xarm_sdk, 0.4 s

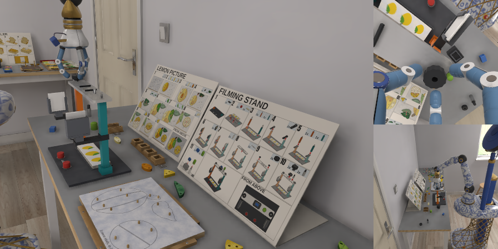R 420 -172 269, 0 1 -100, -14 99 1, 43, tips 0 -30 146, 26 15 147, -25 15 146. Base. Camera 167 -1270 476, 51 79 -33, 85 -53 4
arm.set_servo_cartesian([419.6, -172.5, 269.2, 179.6, 0.1, -172.2])
arm.set_gripper_position(258)
arm.move_thumb(0.0, -29.5, 146.2)
arm.move_index(25.8, 15.1, 146.5)
arm.move_middle(-25.5, 14.6, 146.2)
base.move(0.0, 0.0, 0.0)

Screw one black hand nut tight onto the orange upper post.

arm.set_servo_cartesian([419.7, -172.6, 268.9, 179.9, 0.4, -122.9])
arm.set_gripper_position(256)
arm.move_thumb(0.0, -29.6, 146.2)
arm.move_index(25.9, 15.2, 146.5)
arm.move_middle(-25.8, 15.0, 146.1)
base.move(-0.1, 0.0, 0.0)
